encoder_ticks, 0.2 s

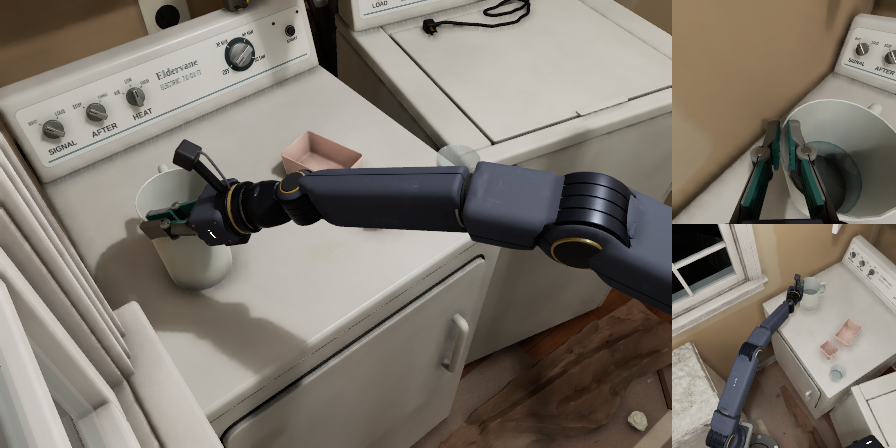R joints 8 64 -11 48 -89 -12 -86, 893 -140 1078, 92 -6 -39, -6 -100 0, 7. Camera 568 303 1618, 12 -65 -75, -99 -15 -3
2142,2771,1927,2600,1037,1907,1071,7

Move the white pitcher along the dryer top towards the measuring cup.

2058,2741,1823,2682,1299,1979,931,0
